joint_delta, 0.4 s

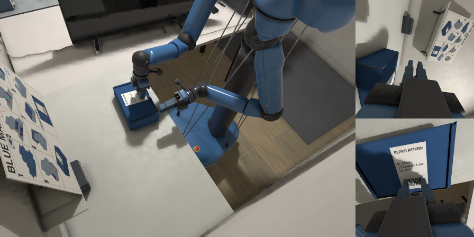R joints -34 18 93 0 -110 20, 460 45 891, 2 1 -100, 24 -97 -1, 34. L joints -42 -35 117 89 59 11, 387 194 954, 95 29 -6, 4 8 100, 12. Torso joints 702. Base. Camera 554 779 1877, -21 -48 -85, -97 22 11

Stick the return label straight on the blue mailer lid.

R501505471502509501500 L504501499500496499500
